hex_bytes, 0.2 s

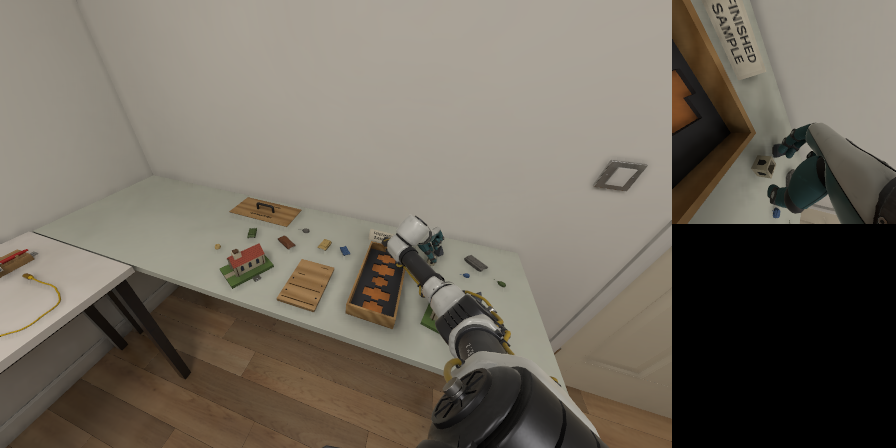R 360 601 649, 57 81 -13, 25 -2 97, 47, tips 15 16 124, 23 78 126, 7 78 125, -10 40 66, -21 39 59. Base. Head -40 34. Camera 649, 2 60 80, 100 -3 0

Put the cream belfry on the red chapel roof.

8097FB80B8008008008818008218068037E18018007E6807800800800800800800800800800800800
